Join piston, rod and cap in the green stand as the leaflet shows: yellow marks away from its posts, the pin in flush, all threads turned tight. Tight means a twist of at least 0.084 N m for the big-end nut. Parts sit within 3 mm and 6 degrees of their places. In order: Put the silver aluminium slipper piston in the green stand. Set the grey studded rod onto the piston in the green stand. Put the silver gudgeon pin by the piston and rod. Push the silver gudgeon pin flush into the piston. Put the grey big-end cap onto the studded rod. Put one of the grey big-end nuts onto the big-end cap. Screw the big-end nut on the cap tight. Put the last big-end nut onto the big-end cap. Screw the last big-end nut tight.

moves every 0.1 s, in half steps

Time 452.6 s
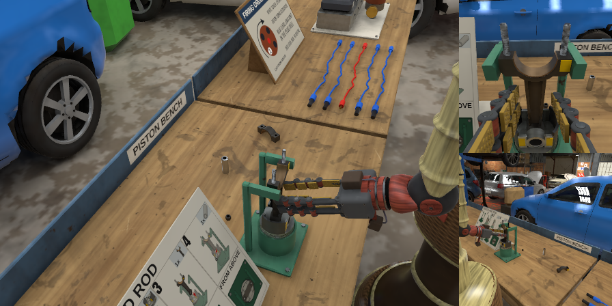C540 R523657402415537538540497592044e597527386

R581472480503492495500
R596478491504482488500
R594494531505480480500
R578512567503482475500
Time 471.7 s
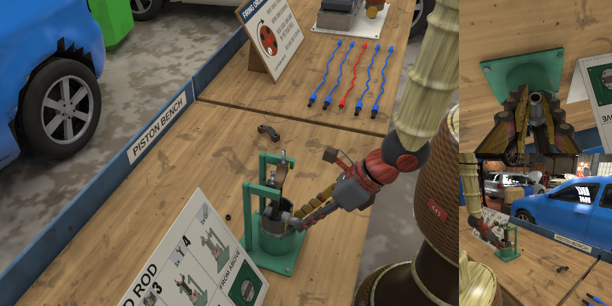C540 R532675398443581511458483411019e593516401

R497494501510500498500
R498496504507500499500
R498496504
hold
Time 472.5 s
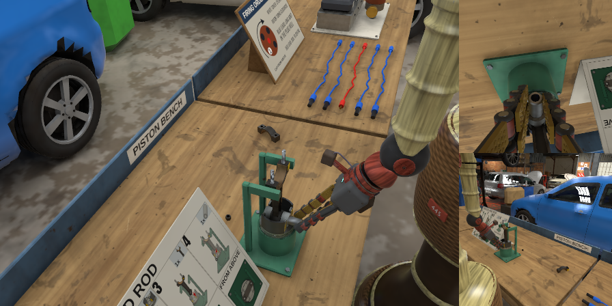C540 R532675398444582515458487410019e590515398

hold
hold
R498496504499498502500
hold
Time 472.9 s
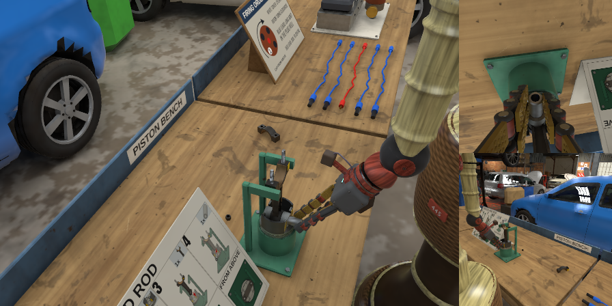C540 R532675398444582515458488410019e588515397

hold
hold
R496494505493500505500
R495494506484500510500
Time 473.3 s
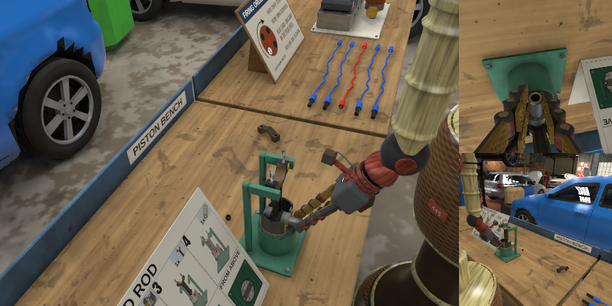C540 R532675398443581512459484410019e588515398

R492494507481500511500
R492494507481500511500
R493496505481500511500
R496494505481500511500
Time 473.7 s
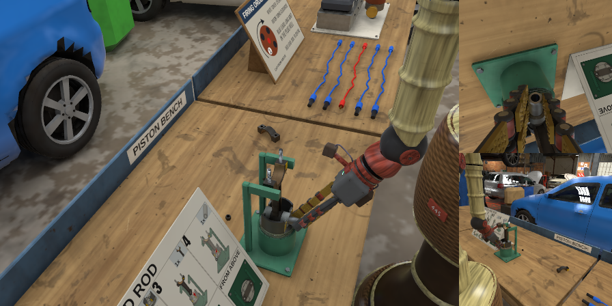C540 R531675399437578501460469414019e586516403

R495494506482500509500
R493496505484500510500
R493496505484500510500
R491496505484500510500
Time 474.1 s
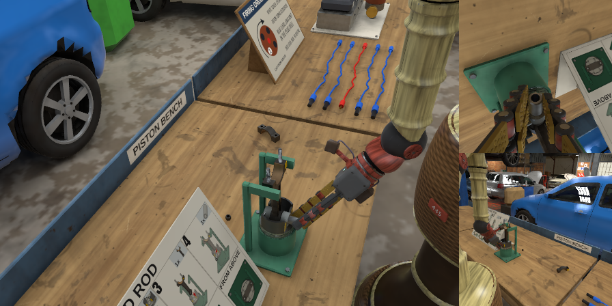C540 R531675400433574492462457418019e583519407

R491496505488500507500
R491496505
hold
hold
R494496504499500502511
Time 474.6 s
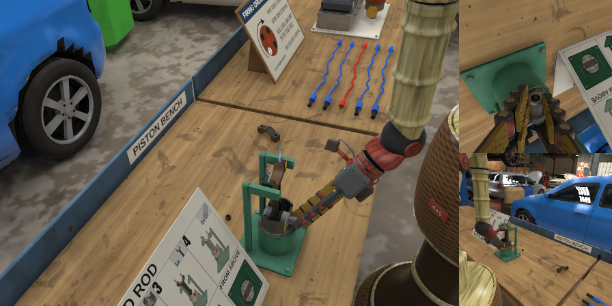C540 R531675400432573489463453420019e581520409

R496494503
hold
hold
hold
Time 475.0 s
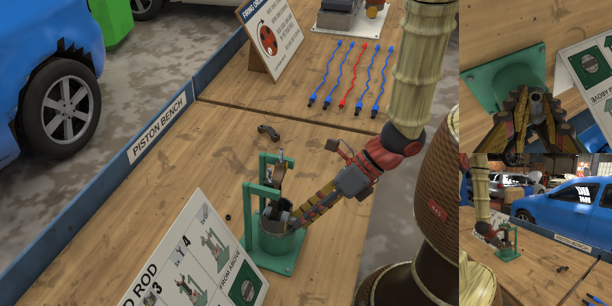C540 R531675400432573489463453420021e582519409

hold
hold
hold
R511496496
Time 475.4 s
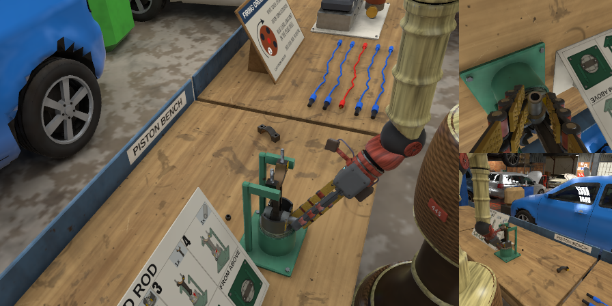C540 R531675400432573489463453420029e582519409

R524496487
R537496483
R539496484500500500479
R529498487
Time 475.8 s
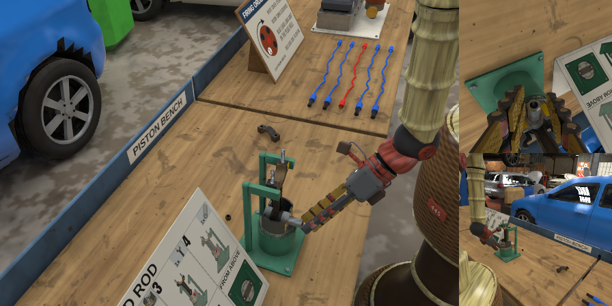C540 R537674396432572489463453420030e584519404

R515500492
R502502492500500500500
R494504490
R493502492
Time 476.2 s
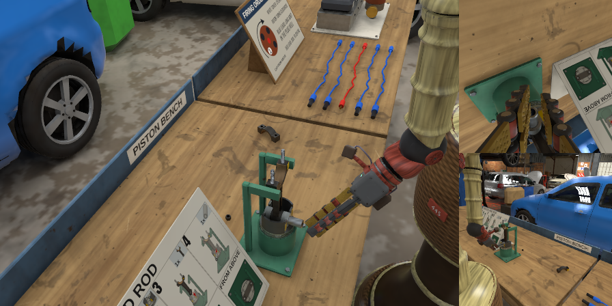C540 R538675394432572489463453420011e584520401

R495500496
R498498499
hold
hold
hold
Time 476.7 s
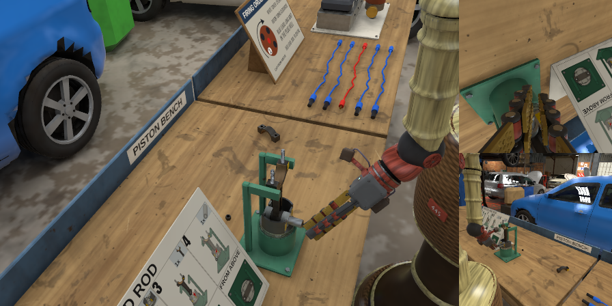C540 R537676393432572489463453420008e584521401

R498498504
R495498506
R491498509
R491496509
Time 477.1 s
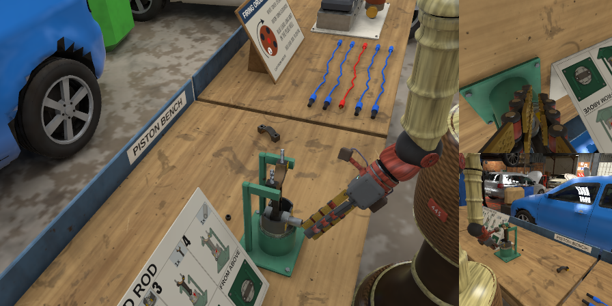C540 R536676394432572489463453420008e583521402

R490496506
R490496506
R491498509
R491498509
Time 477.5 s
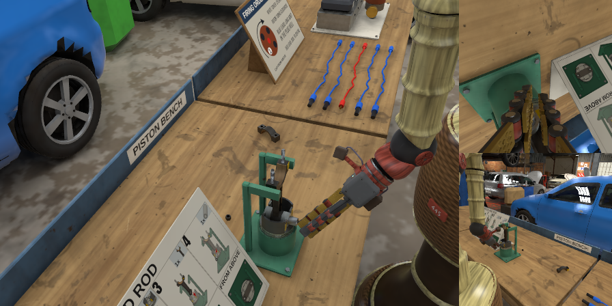C540 R534676395432572489463453420008e583521404

R492498507
R492498507
R492498507
R489496508
